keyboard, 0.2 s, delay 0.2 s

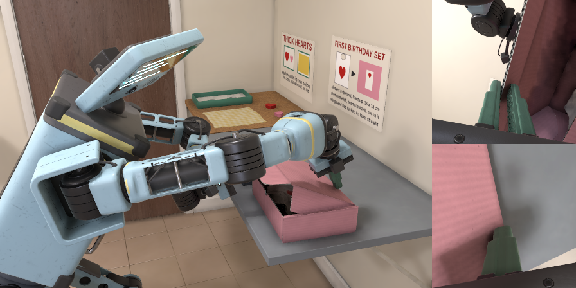R 329 570 1079, 33 92 22, 90 -37 22, 0. L 83 500 1081, 92 -35 18, 34 94 6, 10. Base. Camera 672, -1 37 93, 100 4 0

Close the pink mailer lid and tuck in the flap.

L> d1 f3 l3 x3
